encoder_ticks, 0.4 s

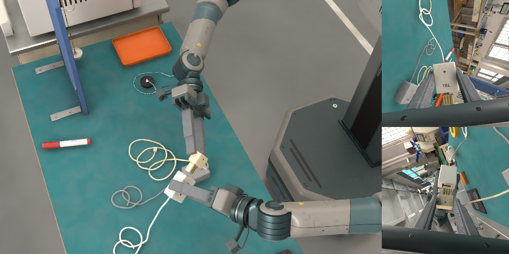R joints 62 14 -70 72 -54 21 53, 760 186 173, 31 94 -11, -50 6 -86, 39. L joints 58 44 -55 70 -62 44 -128, 826 247 139, 53 -76 -38, 51 -7 85, 49. Torso joints 685. Camera 1038 789 1254, -23 -52 -82, -92 39 1
2751,2202,1248,2864,1429,2285,2656,39,2704,2550,1427,2844,1345,2546,592,49,685

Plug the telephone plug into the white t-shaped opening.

2753,2200,1246,2860,1430,2283,2661,29,2704,2550,1427,2846,1344,2544,593,39,685
